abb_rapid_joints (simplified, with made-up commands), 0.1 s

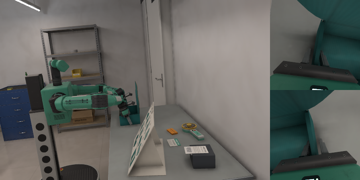R joints 99 44 -109 112 72 -72 80, 599 -201 22, 33 -5 -94, -14 -99 0, 30. L joints 80 28 -85 100 63 -84 65, 633 67 26, 34 -4 -94, -13 -99 -1, 30. Torso joints 488. Base. Camera 347 -1884 647, 18 96 -21, 98 -20 -9
T_ROB_R: MoveAbsJ [98.9,43.7,-109.0,111.7,71.6,-71.7,80.1], v10, fine, tool0;
T_ROB_R: g_MoveTo 30.4;
T_ROB_L: MoveAbsJ [80.3,27.9,-84.6,100.5,63.3,-84.0,64.8], v10, fine, tool0;
T_ROB_L: g_MoveTo 30.4;
Set_torso [488.4];
Set_base [0.0,0.0,0.0];

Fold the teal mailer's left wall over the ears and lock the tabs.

T_ROB_R: MoveAbsJ [99.8,44.5,-108.8,114.7,68.6,-73.1,82.7], v150, fine, tool0;
T_ROB_L: MoveAbsJ [81.1,28.7,-84.1,103.0,62.7,-85.0,66.4], v100, fine, tool0;
Set_torso [487.2];
Set_base [0.0,-0.1,0.0];
